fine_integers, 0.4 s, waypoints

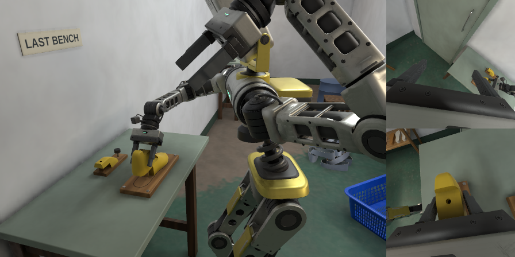R 422 -20 98, 18 63 -76, 96 -29 0, 58. L 227 384 502, 74 10 -66, 21 -97 9, 110. Base. Camera 212 865 592, 2 -92 -38, -100 -1 -2
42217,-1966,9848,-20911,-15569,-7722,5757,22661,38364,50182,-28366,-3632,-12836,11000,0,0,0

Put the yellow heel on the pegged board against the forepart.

42217,-1966,7848,-20903,-15560,-7863,4756,22590,38419,50131,-28366,-3632,-12839,11000,-44,-1,1
